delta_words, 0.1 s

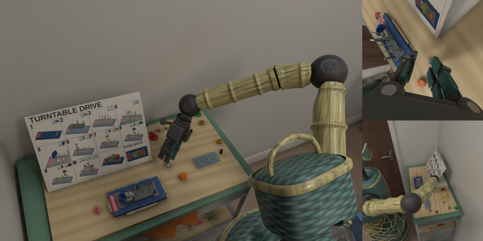R 23 968 750, -32 87 -37, 47 49 73, 36. Camera 1059, 6 71 70, 100 -8 0

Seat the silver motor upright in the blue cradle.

R right 2 up 1 away 1 tipaway 2 ccw 16 tipleft 11 open 3
